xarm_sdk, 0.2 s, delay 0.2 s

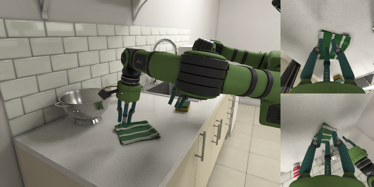R 394 205 138, 25 43 -87, -53 81 25, 31. L 539 336 88, 17 6 -98, 98 6 17, 26. Camera 151 819 383, 52 -80 -30, -84 -54 -2
right.set_servo_cartesian([393.8, 204.5, 137.7, 164.1, 25.6, -154.0])
right.set_gripper_position(262)
left.set_servo_cartesian([538.7, 336.2, 87.6, 170.0, -2.6, 93.9])
left.set_gripper_position(216)

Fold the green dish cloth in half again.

right.set_servo_cartesian([393.9, 204.6, 137.6, 164.1, 25.6, -154.0])
left.set_servo_cartesian([532.4, 350.0, 46.1, 177.7, -1.1, 76.7])
